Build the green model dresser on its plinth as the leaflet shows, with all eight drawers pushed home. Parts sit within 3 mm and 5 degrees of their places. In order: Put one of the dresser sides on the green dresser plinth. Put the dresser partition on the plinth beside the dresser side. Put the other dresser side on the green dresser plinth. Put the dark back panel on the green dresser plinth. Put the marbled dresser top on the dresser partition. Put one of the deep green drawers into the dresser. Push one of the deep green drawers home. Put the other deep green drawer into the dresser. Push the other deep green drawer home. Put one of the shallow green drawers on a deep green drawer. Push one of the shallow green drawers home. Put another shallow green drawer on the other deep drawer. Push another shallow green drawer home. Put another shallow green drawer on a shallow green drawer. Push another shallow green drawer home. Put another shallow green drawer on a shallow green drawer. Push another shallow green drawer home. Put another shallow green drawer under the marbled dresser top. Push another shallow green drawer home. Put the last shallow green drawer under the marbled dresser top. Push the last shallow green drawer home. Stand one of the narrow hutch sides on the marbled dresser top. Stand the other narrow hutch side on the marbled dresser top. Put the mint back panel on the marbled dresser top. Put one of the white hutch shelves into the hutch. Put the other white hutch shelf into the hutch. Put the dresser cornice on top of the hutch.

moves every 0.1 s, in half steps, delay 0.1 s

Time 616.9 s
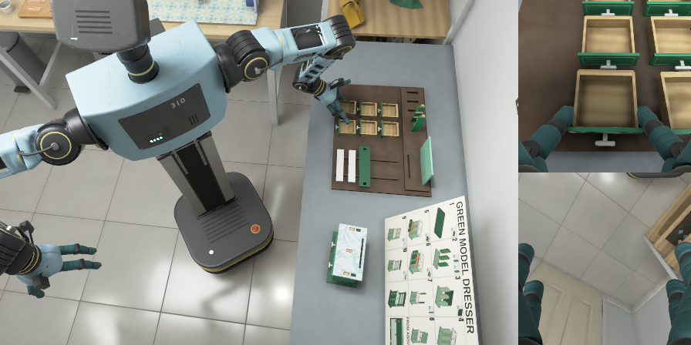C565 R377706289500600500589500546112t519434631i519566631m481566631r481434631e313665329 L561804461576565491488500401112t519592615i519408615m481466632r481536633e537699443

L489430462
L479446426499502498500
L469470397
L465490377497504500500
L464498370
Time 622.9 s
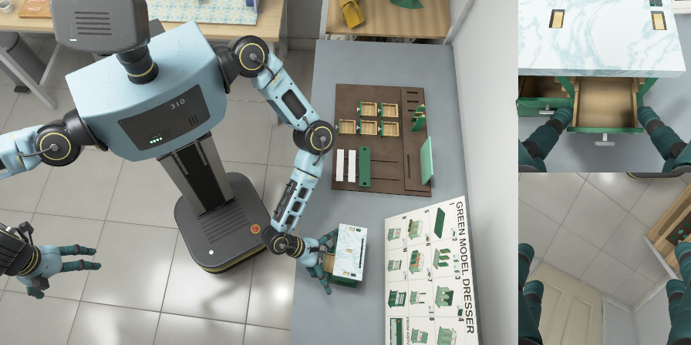C565 R377706289500600500589500546112t519434631i519566631m481566631r481434631e313665329 L534795311574565484480500402112t519592615i519408615m481460633r481540633e521724381

Lm500501499r500499499
Lm500507500r500494499
Lm500507500
hold
hold
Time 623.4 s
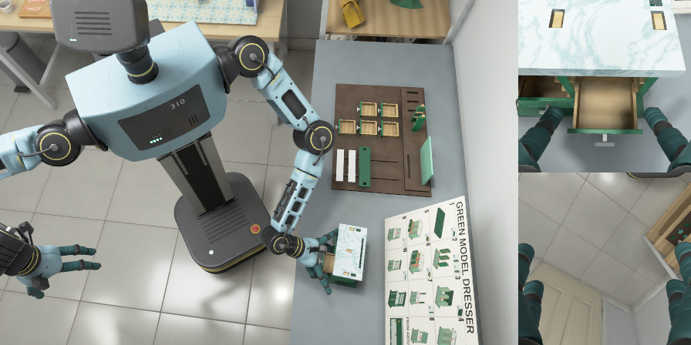C565 R377706289500600500589500546112t519434631i519566631m481566631r481434631e313665329 L534795311574565484480500402112t519592615i519408615m481455632r481545632e521724381

Lr500499500
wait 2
L485500505498500491500
L471502506497502481500
L455502509496502474500
L451502511495500473500
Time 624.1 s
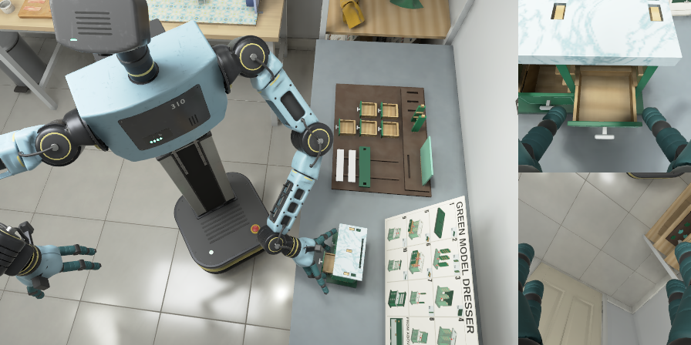C565 R377706289500600500589500546112t519434631i519566631m481566631r481434631e313665329 L531795311578560483479500402112t519592615i519408615m481457632r481543631e519725380

L457500502494500471500
L467500492494500471500
L477502480495500473500
L486502475495500475500
L499500477494500481500
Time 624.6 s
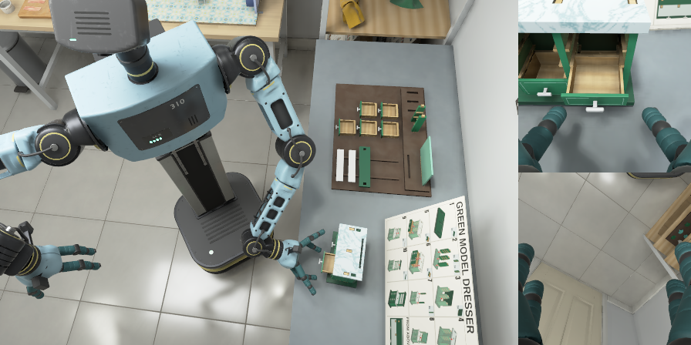C565 R377706289500600500589500546112t519434631i519566631m481566631r481434631e313665329 L524795309589542482479501402112t519592615i519408615m481457632r481543631e508729375

L511500485495502485500
L523500493
L533500495499500496500
L537498497
L537498494
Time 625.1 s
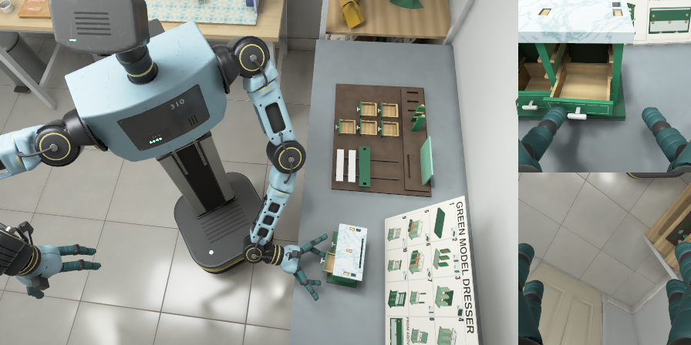C565 R377706289500600500589500546112t519434631i519566631m481566631r481434631e313665329 L527795306592534480479500402112t519592615i519408615m481457632r481543631e501729372

L531498497
L526498496
L517498498
L513500500
hold
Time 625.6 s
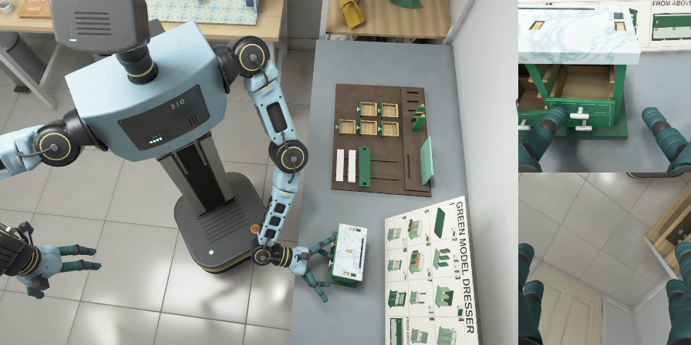C565 R377706289500600500589500546112t519434631i519566631m481566631r481434631e313665329 L533795305592534481479500402112t519592615i519408615m481457632r481543631e503728371

Lm500501499
Lm500502499
Lm500502499
Lm500502499
Lm500502500
L494496505500502503500m500502501
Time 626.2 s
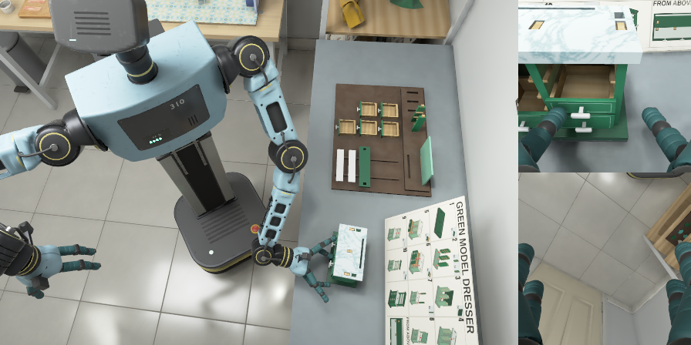C565 R377706289500600500589500546112t519434631i519566631m481566631r481434631e313665329 L533795305592534481480500402112t519592615i519408615m481457630r481543631e503728371

L481492508502502509500m500502502
L471482515504500517500m500501502
L469468522504500526500m500499501
L474460525505500527500m500499500
L483462523505500525500m500499499
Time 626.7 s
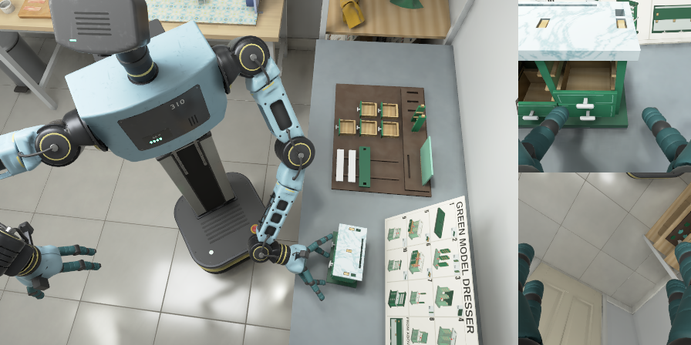C565 R377706289500600500589500546112t519434631i519566631m481566631r481434631e313665329 L529793306589542481479501402112t519592615i519408615m481459632r481543631e509727374

L490474516504500517500m500499499
hold
hold
hold
L500498503
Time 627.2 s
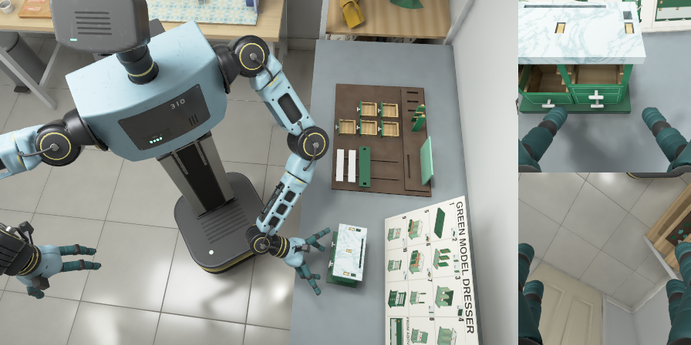C565 R377706289500600500589500546112t519434631i519566631m481566631r481434631e313665329 L526789309583553482478500402112t519592615i519408615m481457631r481543631e516725378

hold
L501498507
L507498526
L512498551500498503500
L522498584
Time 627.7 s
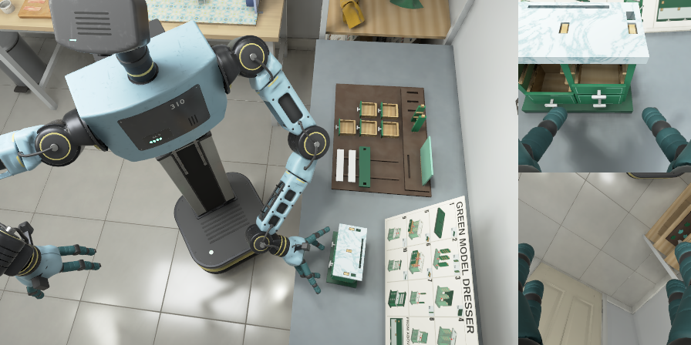C565 R377706289500600500589500546112t519434631i519566631m481566631r481434631e313665329 L527788311583553482479500402112t519592615i519408615m481457631r481543631e517725378

L529498610500496503500
L533498627500496503500
L534498634501496504500
L534498634
L534498634503496503500
